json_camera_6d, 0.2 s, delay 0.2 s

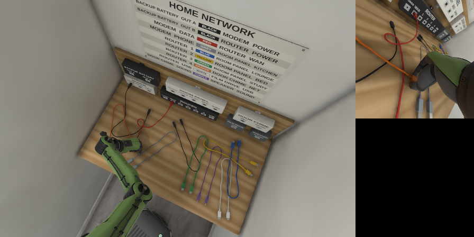R -221 159 1262, 9 46 89, 92 -38 11, 10, tips 14 29 125, 15 66 125, 6 43 74, -10 40 66. Base. Camera 2063, -1 -31 -95
{"arm": {"position": [-0.221, 0.159, 1.262], "rotation": [-0.390, -0.803, 0.452, 0.917, -0.385, 0.108], "gripper": 0.010, "thumb": [0.014, 0.029, 0.125], "index": [0.015, 0.066, 0.125], "middle": [0.006, 0.043, 0.074], "ring": [-0.010, 0.040, 0.066]}, "base": [0.000, 0.000, 0.000]}

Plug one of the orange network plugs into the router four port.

{"arm": {"position": [-0.220, 0.159, 1.263], "rotation": [-0.390, -0.802, 0.453, 0.917, -0.384, 0.110], "gripper": 0.000, "thumb": [0.015, 0.034, 0.125], "index": [0.015, 0.061, 0.125], "middle": [0.006, 0.043, 0.073], "ring": [-0.010, 0.040, 0.066]}, "base": [0.000, 0.000, 0.000]}
